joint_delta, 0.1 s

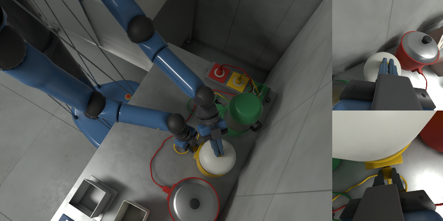R joints -4 17 73 -9 -68 23, 621 -212 43, 38 -12 -92, -30 -95 0, 24. L joints -31 53 32 29 -39 -38, 716 -243 226, 47 -63 -62, -81 -59 -1, 7. Torso joints 775. Base. Camera 609 -449 1174, -12 31 -94, 96 28 -4

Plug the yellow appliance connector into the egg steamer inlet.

R495483526497495504485 L500491521482474519501 B500500500
